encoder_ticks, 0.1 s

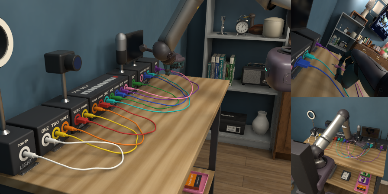R joints 19 62 11 91 88 -69 -20, 543 -281 868, 11 -45 -89, -16 -89 43, 0, tips 18 36 106, 20 54 108, 7 45 63, -10 43 56, -22 42 51. Torso joints 727. Base. Camera 184 998 1196, 33 -89 -32, -94 -35 0
2259,2752,2170,3085,3044,1262,1824,0,18,36,106,20,54,108,7,45,63,-10,43,56,-22,42,51,727,0,0,2048

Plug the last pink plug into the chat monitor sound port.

2217,2787,2156,3072,2964,1281,1844,0,19,44,102,20,46,103,7,44,62,-11,43,56,-22,42,51,727,0,0,2048
